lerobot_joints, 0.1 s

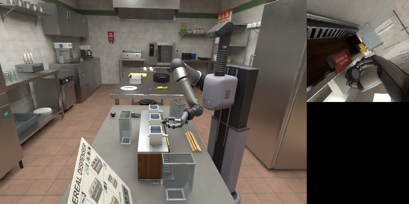R joints 122 -11 50 119 -158 -89 44, 469 118 176, 93 -36 1, 36 92 -18, 33, tips 14 15 105, 21 61 105, 6 61 106, -8 36 47. Torso joints 733. Base. Camera 859 825 563, -37 -87 -33, -92 39 2
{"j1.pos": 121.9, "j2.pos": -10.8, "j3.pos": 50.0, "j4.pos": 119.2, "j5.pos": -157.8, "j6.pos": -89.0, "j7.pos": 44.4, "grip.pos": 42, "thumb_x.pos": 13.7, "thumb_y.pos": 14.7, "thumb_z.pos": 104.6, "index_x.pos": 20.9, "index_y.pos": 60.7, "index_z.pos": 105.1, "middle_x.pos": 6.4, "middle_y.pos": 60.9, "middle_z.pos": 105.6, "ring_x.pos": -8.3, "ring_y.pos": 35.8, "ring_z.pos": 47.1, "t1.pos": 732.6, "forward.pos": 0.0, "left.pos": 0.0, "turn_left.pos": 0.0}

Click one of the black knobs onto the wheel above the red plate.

{"j1.pos": 121.9, "j2.pos": -10.9, "j3.pos": 50.2, "j4.pos": 119.4, "j5.pos": -157.6, "j6.pos": -89.3, "j7.pos": 44.4, "grip.pos": 23, "thumb_x.pos": 17.4, "thumb_y.pos": 50.4, "thumb_z.pos": 91.5, "index_x.pos": 17.8, "index_y.pos": 42.5, "index_z.pos": 99.4, "middle_x.pos": 5.2, "middle_y.pos": 43.0, "middle_z.pos": 99.3, "ring_x.pos": -8.2, "ring_y.pos": 35.9, "ring_z.pos": 47.2, "t1.pos": 732.6, "forward.pos": -0.1, "left.pos": 0.0, "turn_left.pos": 0.0}
